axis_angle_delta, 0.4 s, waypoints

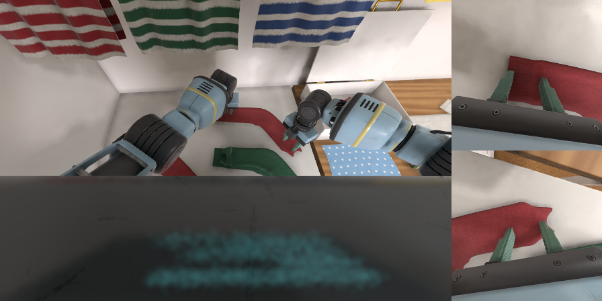R 485 -253 138, 0 1 -100, -85 -52 0, 46. L 645 7 139, 29 -1 -96, -5 -100 -1, 46. Base. Head 0 62. Camera 137 0 727, 47 0 -88, 0 -100 0

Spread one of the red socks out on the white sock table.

right position: 0.0 0.0 -0.5
left position: 0.1 0.0 -0.4
base: 0.0 0.0 0.0
